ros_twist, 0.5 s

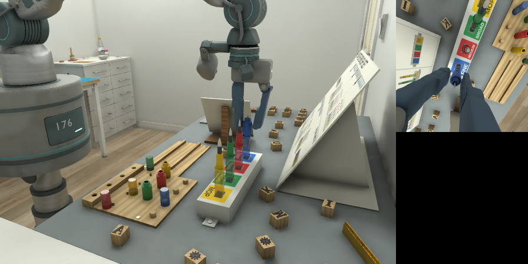R 731 15 121, -1 1 -100, -100 -6 1, 26. Base. Camera 915 -613 336, -40 85 -34, 91 42 -2

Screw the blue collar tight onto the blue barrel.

twist: {linear: {x: 0.002, y: 0.007, z: -0.002}, angular: {x: -0.01, y: 0.01, z: -0.70}}
gripper: {position: 0.014}
cmd_vel: {linear: {x: 0.000, y: 0.000}, angular: {z: 0.000}}
